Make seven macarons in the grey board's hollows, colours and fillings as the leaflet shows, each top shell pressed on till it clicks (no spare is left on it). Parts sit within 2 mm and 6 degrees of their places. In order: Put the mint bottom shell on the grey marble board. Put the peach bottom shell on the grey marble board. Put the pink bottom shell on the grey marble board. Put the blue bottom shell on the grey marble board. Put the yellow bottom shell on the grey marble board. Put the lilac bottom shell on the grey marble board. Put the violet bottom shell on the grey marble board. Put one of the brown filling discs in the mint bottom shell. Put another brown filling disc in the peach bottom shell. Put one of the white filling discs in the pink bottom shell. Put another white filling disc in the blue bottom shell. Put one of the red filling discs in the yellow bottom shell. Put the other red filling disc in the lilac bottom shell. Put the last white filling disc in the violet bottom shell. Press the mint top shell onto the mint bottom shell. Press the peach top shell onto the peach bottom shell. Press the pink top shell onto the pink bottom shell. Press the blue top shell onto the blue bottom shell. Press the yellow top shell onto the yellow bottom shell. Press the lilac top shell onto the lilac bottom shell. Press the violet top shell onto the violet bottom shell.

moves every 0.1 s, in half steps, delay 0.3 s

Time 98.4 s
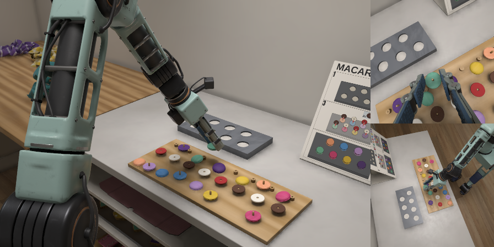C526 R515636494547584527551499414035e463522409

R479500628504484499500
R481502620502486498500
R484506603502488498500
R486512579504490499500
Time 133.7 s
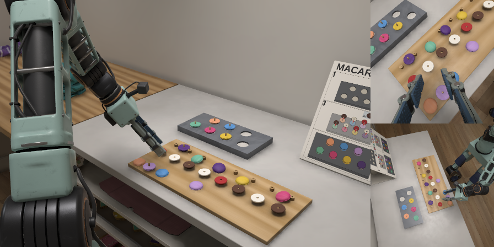C526 R474638488554583513522501402043e442523411

hold
hold
R500500500500502500500
hold
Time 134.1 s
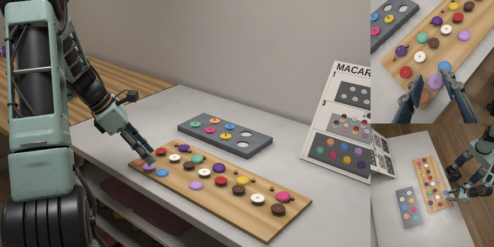C526 R470641485554584511519500402043e439524411

hold
R500512498
R500522498
R500528500
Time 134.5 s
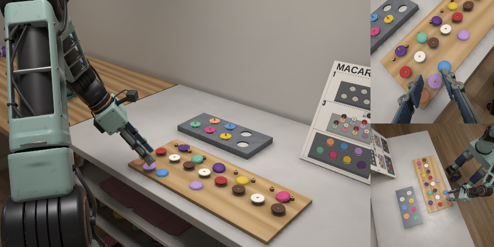C526 R470641485554584510519500402043e439524412

R500524500
R502516500
R500508500
hold
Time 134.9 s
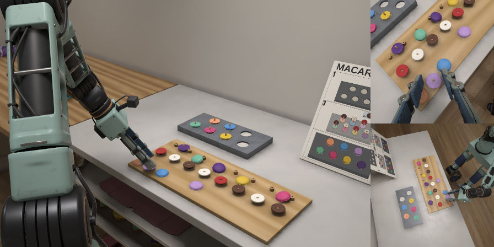C526 R470646485554584510519500402043e438526414

R500500500
R500500500500500500484
hold
hold
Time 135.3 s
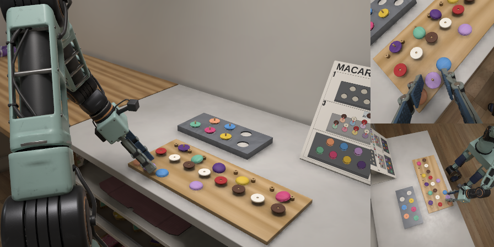C526 R470647484554584510519500402043e438527415

hold
hold
hold
hold
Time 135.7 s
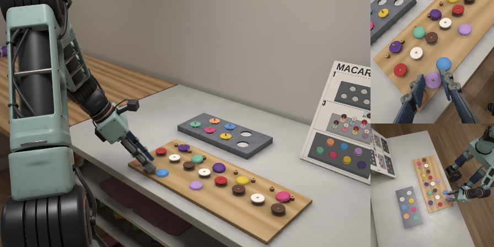C526 R470647484554584510519500402035e438527415

hold
R504480503500498500500
R511460506
R539452523500496500500
R568458540500492500500
R594472555500490500500
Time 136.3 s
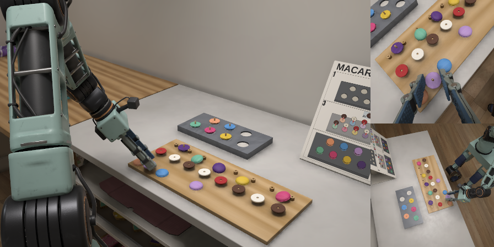C526 R470644485554584511520500402035e438526414

R605488561500490500500
R610498566500490498500
R610500566502488498500
R610498566502488498500
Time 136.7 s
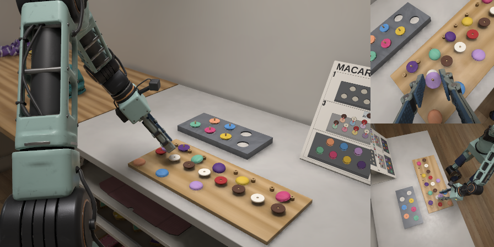C526 R486637494553584513525499403035e446525414

R610500566502490498500
R612500569502488498500
R610500566502488498500
R607500564502490498500
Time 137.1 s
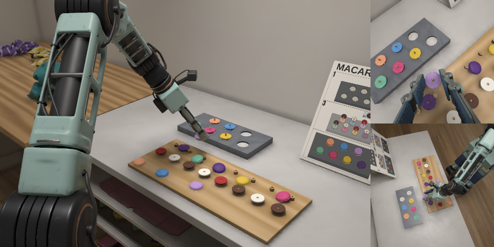C526 R510637509551584516532499405035e458532421

R599506560502490500500
R582516551504490499500
R560524537504492499500
R531528522
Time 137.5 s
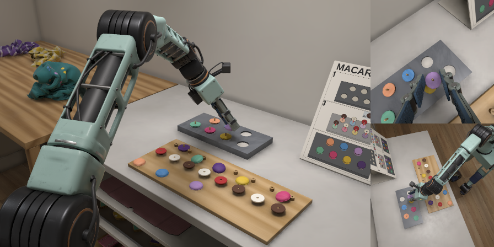C526 R533637523550584520539499408035e473545429

R508528510
R497518504
hold
hold
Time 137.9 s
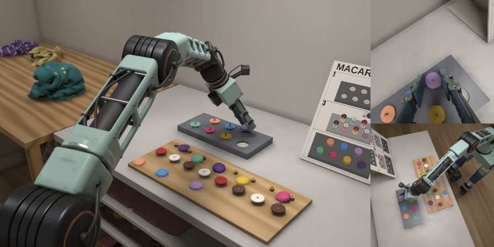C526 R544642530549584523543500410035e482559433

hold
R500502500
R500504500
R500508500
R498510500
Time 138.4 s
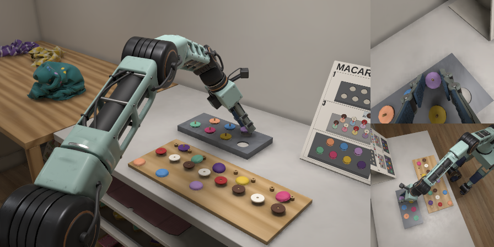C526 R544644530549584524543500410035e482560433

R498510500
R500510500
R500508500
hold
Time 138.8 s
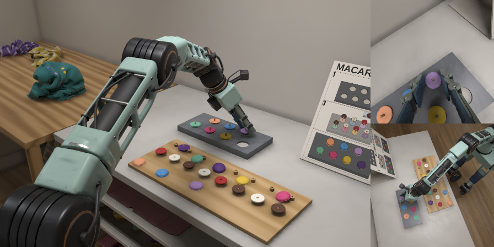C526 R544645530549584524543500410035e482560434

R500500500
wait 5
R500500500500500500510
R500500500500500500508
hold
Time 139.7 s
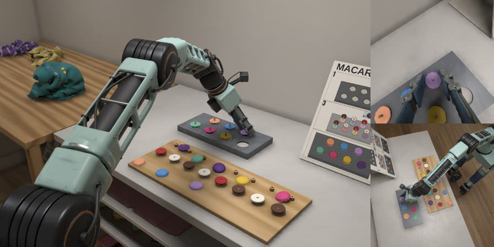C526 R544647530549584524543500410035e482561434

hold
hold
hold
R496478497500502500500
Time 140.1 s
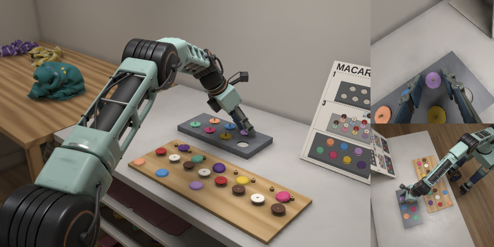C526 R544647530549584524543500410043e482561434

R485458493500506500500
R449452481500512500500
R410464468498518500500
R383480459498522500500
R375494451500524500500
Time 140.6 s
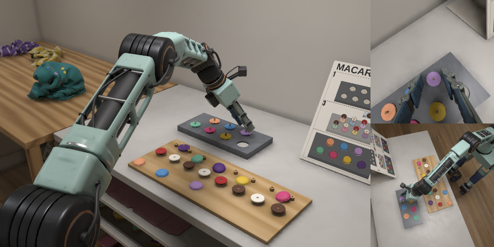C526 R541641528550584522540500408043e481558433

R375500449500524500500
R377502452498524502500
R395508461498522502500
R418512469498518502500
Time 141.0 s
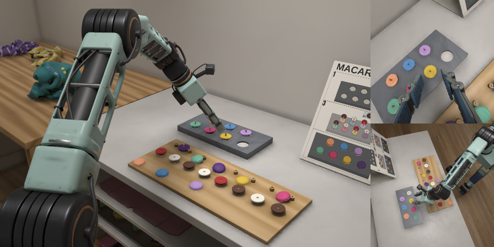C526 R517637519553583515525501403043e466545430

R447520478498512502500
R475522490
R492518497
hold
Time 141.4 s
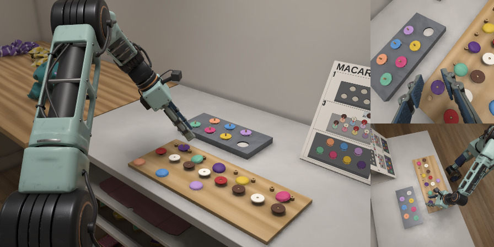C526 R496638511554584507511501401043e453540428

hold
hold
R500510500
R500522502
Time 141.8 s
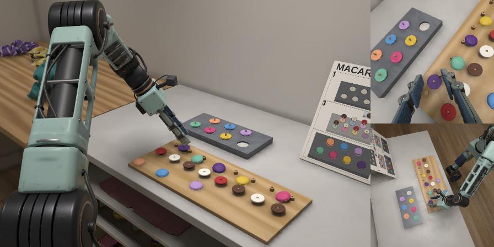C526 R494641510554584506510500401043e451541429

R500528502
R500524502
R500516500
R500510500
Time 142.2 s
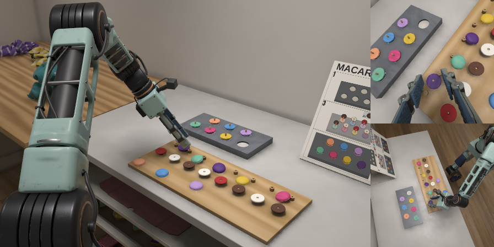C526 R494644510554584505510500401043e451542430

hold
hold
R500500500500500500484
hold
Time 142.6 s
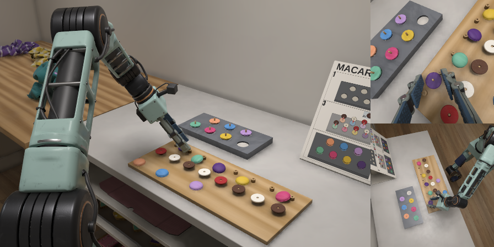C526 R494647510554584505510500401043e451544431

hold
hold
hold
hold
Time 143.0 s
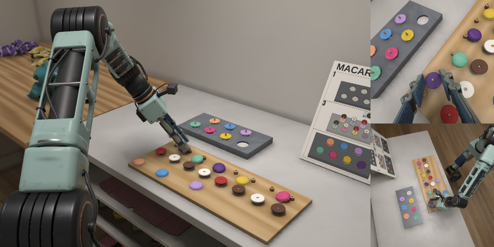C526 R494648510554584505510500401035e451544431

R504478499
R512458500500496500500
R544450502500490500500
R581458502500484500500
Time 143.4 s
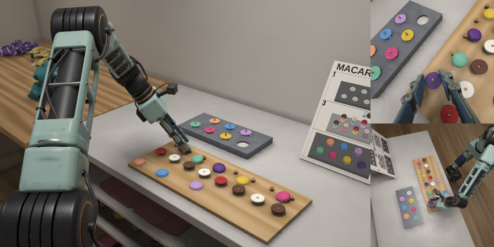C526 R494647510554584505510500401035e451544431

R609474505500480500500
R621488505500480500500
R625500506500480498500
R617506506500480498500
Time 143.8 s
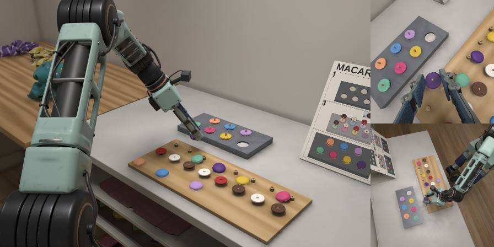C526 R506638511553584510519500402035e456538427

R597512505502482498500
R570520504502486500500
R538528503
R512528502
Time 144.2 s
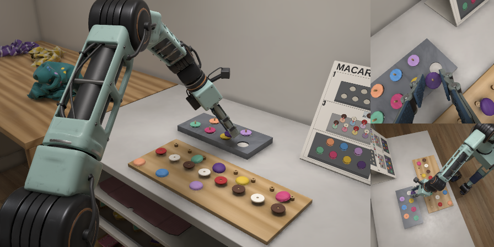C526 R532638513551584517533499406035e471540425

R500518500500500498500
hold
hold
hold
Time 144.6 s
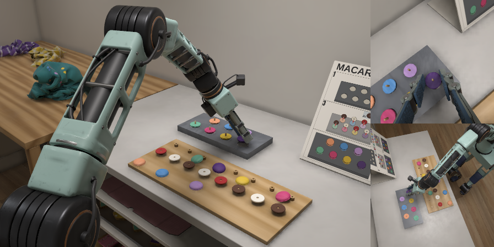C526 R539643513550584520537500407035e477543425

R498500500
R498504500
R500506500
R500510498
R500510500
R500510500
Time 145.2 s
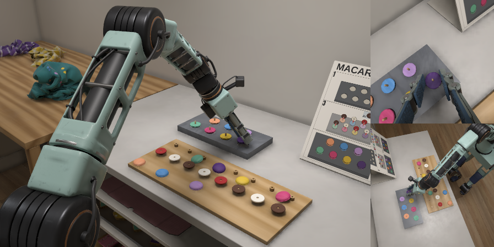C526 R539644513551584520538500407035e477543426

R500506500
hold
hold
R500500500500498500510
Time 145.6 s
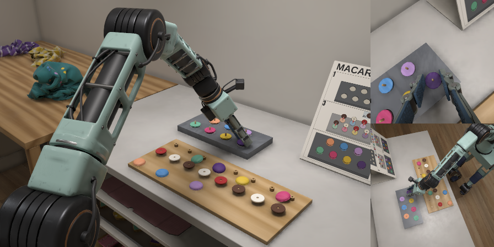C526 R539646513551584520537500407035e477544426

R500502500500500500508
R500500500500500500500
hold
hold
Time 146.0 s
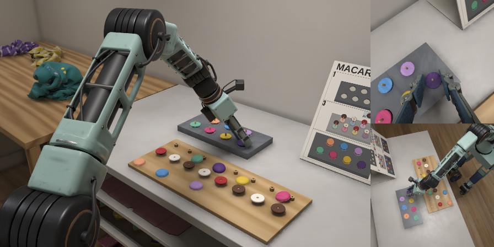C526 R539646513550584521538500408037e477544426

hold
R496480497500498500500
R487460492500492500500
R458452472500484500500
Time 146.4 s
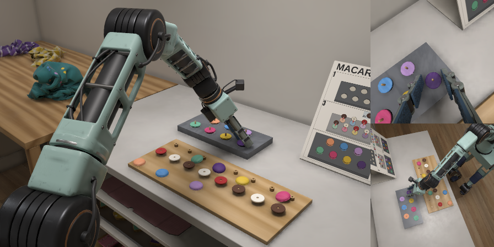C526 R539646513550584521538500408043e477544426

R428462451500476500500
R404476434500470500500
R397492429498468500500
R395502429498468502500
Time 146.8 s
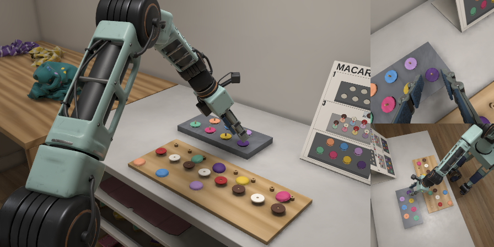C526 R533639509549584525546500411043e475537421

R398504431498470502500
R414506438498474502500
R429512453498478502500
R458522472498486502500
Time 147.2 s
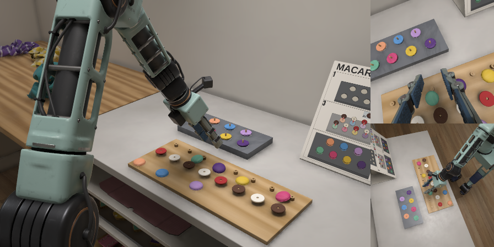C526 R511637493541584536566500425043e465521407

R482526487498494500500
R494520497
R498506500
hold
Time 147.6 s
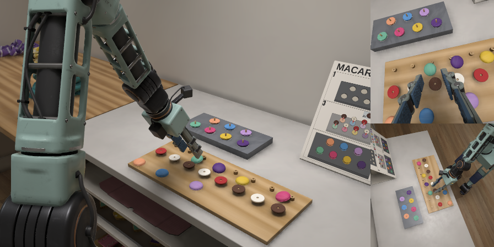C526 R499639484536584541576500435043e457515399

hold
R500512500
R500522500
R500526500e473512524
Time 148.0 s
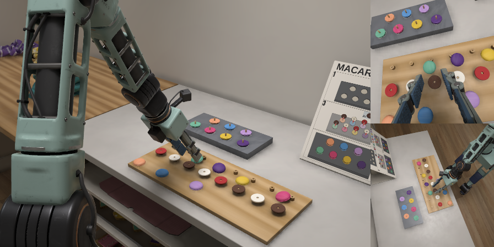C526 R498641484536584541576499435043e456516400

R500522500502500500500e472512521
R498516500e481508515
R500508498e491504506
Re495502503
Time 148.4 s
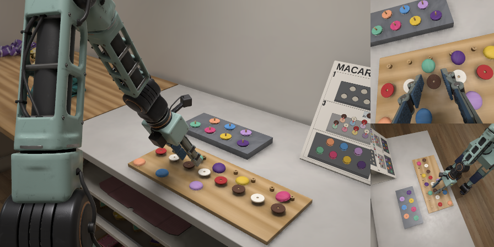C526 R498645484536584541576500435043e453517403

hold
hold
R500500500500500500481
hold
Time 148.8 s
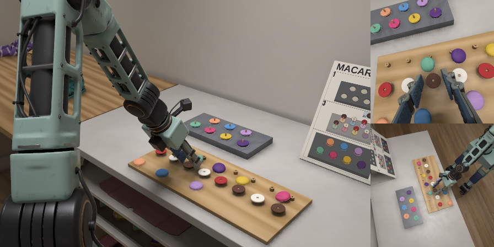C526 R498647484536584542576500435043e451519406

hold
hold
hold
hold
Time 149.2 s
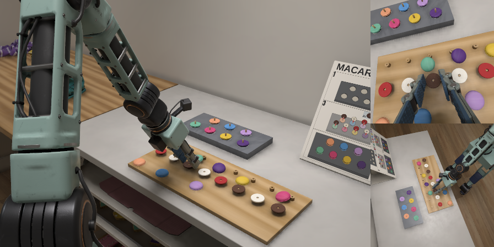C526 R498647484536584542576500435033e451519406

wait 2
R501478504
R501458514
R506452548
R509462585
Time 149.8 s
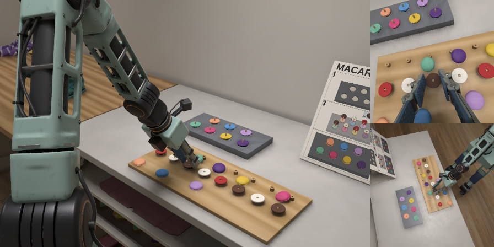C526 R498647484536584542576500435032e451519406

R510478614
R512490628500498500500
R513496634
R513498630
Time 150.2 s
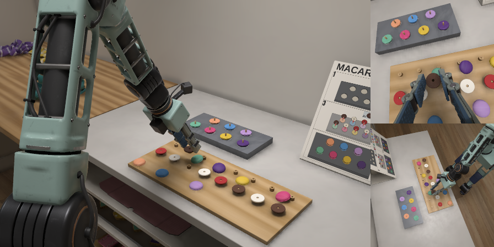C526 R499638494536584541576500435032e461518403

R512500628504498499500
R513502622
R512506606
R508512583
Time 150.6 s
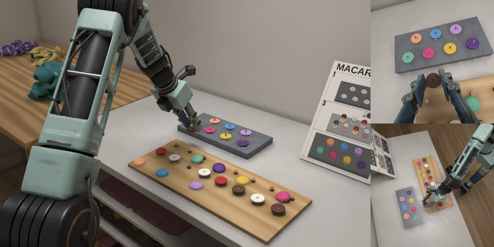C526 R501637522535585540576500435032e470532419

R504522547
R501526518503498496500
R499516504
hold
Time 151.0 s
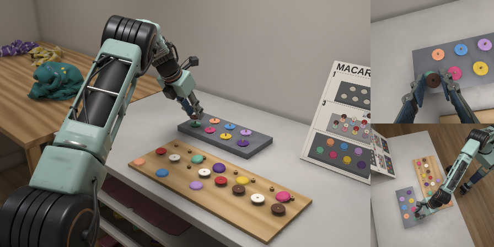C526 R503638545534585540576500435032e473552433

hold
hold
R500502500
R500506500
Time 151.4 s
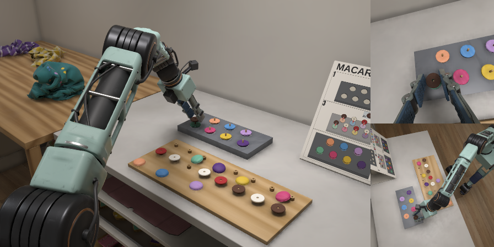C526 R504642547535584542577500436032e472555434

R500510500
R498510500
R498510500
R500512500
R502510500
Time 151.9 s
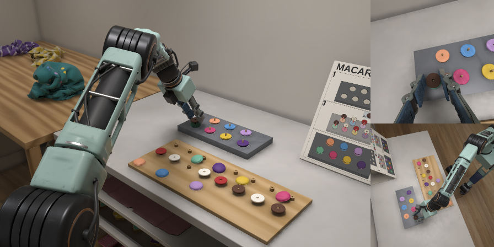C526 R504643547535584542577500436032e472555435

hold
R500502500
hold
hold
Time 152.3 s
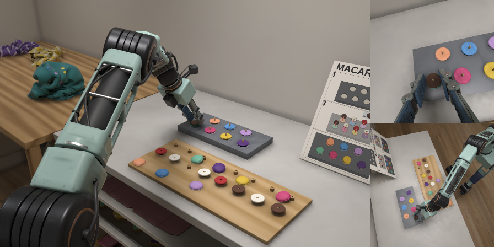C526 R504645547535584542577500436032e472556435

R500502500500500500511
hold
hold
hold
hold
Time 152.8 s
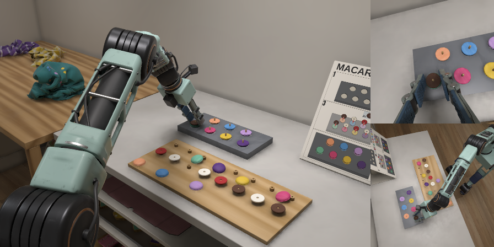C526 R503645547535584542577500436036e472556435

hold
R501478494
R505460483500502500500
R513456448500506500500
R524470411500510500500
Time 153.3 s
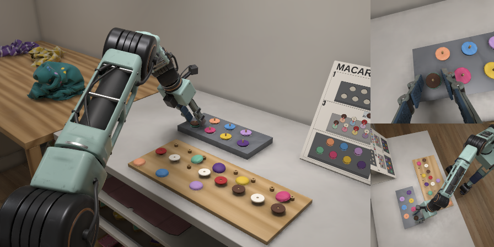C526 R504646547535584542577500436044e472556435

R533480384500512500500
R535494372498514502500
R533502370498514502500
R535502370498514500500
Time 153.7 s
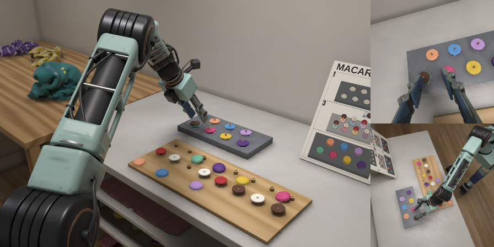C526 R506638536537583541574500433044e472543427

R536502368498514500500
R535502370498514502500
R535502370498514502500e480458444
R537502370498514500500
